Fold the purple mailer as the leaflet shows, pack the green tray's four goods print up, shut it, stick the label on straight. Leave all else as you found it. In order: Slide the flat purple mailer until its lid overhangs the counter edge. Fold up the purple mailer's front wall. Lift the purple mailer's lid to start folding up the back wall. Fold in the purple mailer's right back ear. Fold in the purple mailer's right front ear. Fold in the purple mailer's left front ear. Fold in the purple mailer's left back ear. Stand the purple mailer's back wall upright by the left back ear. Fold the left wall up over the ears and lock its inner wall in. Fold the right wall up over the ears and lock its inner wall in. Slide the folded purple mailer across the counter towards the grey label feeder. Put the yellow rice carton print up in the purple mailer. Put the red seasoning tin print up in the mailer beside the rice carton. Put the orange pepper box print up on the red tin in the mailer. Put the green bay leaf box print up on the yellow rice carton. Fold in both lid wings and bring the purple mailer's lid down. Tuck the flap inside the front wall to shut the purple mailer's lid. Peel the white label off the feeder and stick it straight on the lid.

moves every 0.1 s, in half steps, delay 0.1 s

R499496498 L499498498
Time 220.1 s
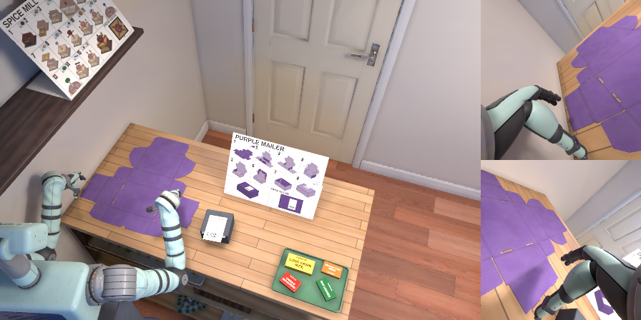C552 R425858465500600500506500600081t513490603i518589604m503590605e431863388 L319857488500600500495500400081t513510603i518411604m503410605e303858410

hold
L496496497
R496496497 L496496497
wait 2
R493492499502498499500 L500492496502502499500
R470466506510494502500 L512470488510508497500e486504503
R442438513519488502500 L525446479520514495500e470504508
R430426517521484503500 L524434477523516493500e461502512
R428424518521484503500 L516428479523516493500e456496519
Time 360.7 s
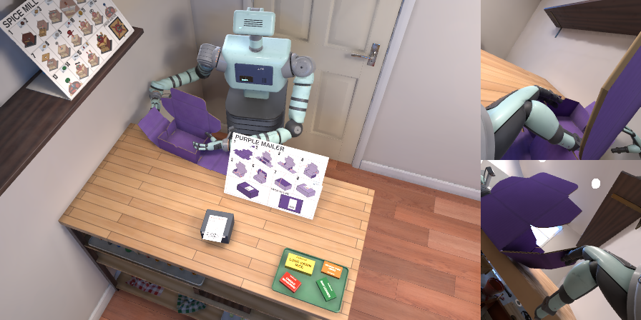C552 R381879615503560420502420440081t513490603i517588605m503590605e438878703 L443873568423510563563510577073t517504605i518418605m503419605e559877587

R527454473517482503500e444454526
R513480487507492501500i501502499
Rm500499500
Ri501503499 L503510501
Lm498500500
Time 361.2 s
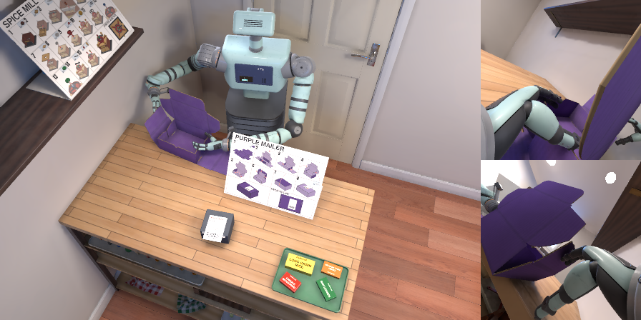C552 R386872611510568428509427432081t513490603i518588604m503590605e426869709 L443873568423510563564510577071t517503605i518418605m503419605e559877586

R502496499 Lt483502497
hold
Re516528479 Lt483503497
Ri501501499e529552455
Re530556443
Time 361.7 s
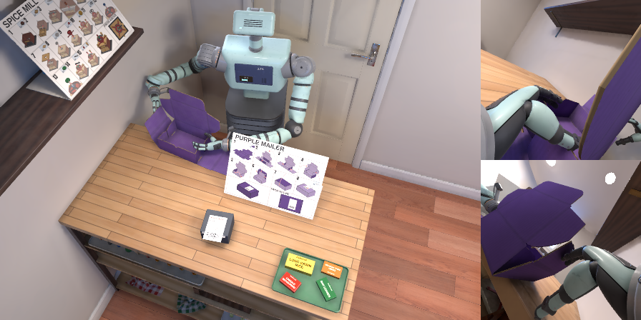C552 R386872611510568427509427433081t513490603i518590604m503590605e428871707 L443873568423510563564510577070t516502605i518418605m503419605e559877586

Re526552440 Lt484504497m498499500
Ri501500500e515534459 Lt484505497
Ri500498500
Ri500496501
Ri500495502 Lt484504497
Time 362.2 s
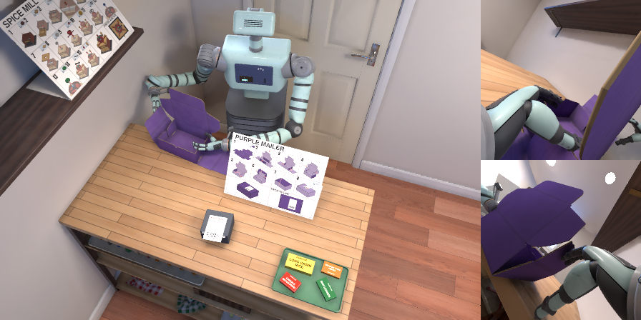C552 R386872611510568428509427432081t513490603i518588604m503590605e433882696 L443873568423510563564510577072t516503604i518418605m503419606e559877586

Ri500495502 Lt485503497
Ri500494502 Lm498500499
R505490491505494502500 Lt485503498
R509472473519476506500i501497501 Lt486503498
R515458459531464509500 Lt487502498m498499500
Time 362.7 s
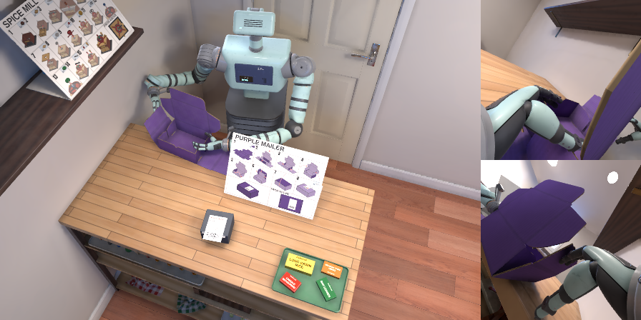C552 R386871610513571431513429430081t513490603i517580606m503590605e432881696 L443873568423510563564510577073t517504604i518418605m503419605e559877586

R517456454535460512500 Lt486501498
R520462454534462514500
R523468457535462516500i500502499
R524474459532460515500i500503499 Lt486502498
R520486459523456511500
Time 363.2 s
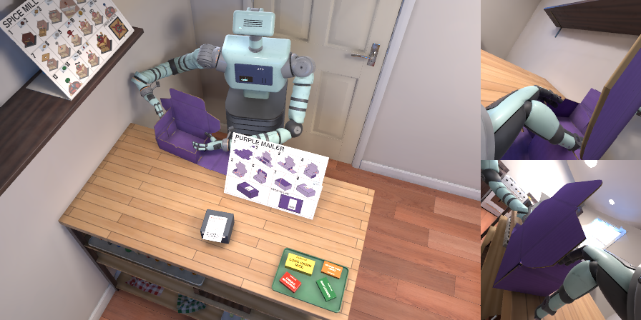C552 R392862599522591465549459423081t513490603i518578607m503589605e400860693 L443873568423510563564510577072t517503604i518418605m503418605e559877586

R519498462521454505500i499503499
R529510463521460503500 Lt486502498
R535522467523468502500i500506499m500502500e467468434 Lm498500501
R531534473523472502500i500507499 Lt487502498
R523540480521476503500i500506499m501504500
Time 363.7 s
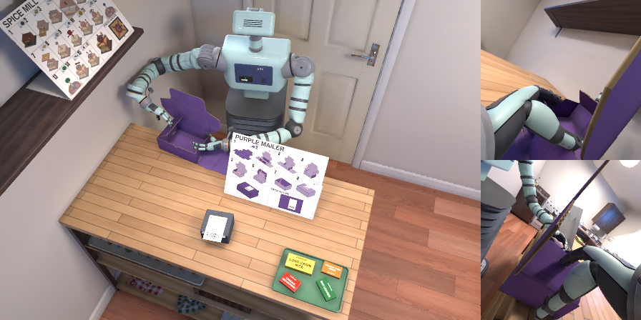C552 R399865591526596496577477440081t513490603i517585605m503587605e384845674 L443873568423510563563510577072t518502604i518418605m503418605e559877586

R512544488519480506500i500503499
R504544494513482509500
R498542496509486509500 Lt487502499
R494542501505490506500 Lm498501499
R492540502503496505500m500499501
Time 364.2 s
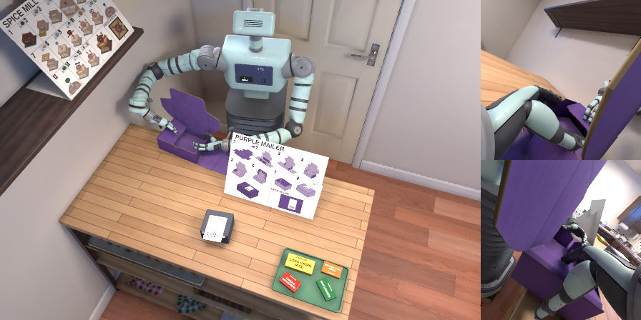C552 R400877588520597513587489453081t513490603i517589604m504592605e381843662 L443873568423510563563510577072t518502604i518418605m504418606e559877587

R492532502m500498501 Lt487501498
R496516500
R498504501501500502500m500497501
Rm499497501 Lm497500500
Rm499497501 Lt487503499
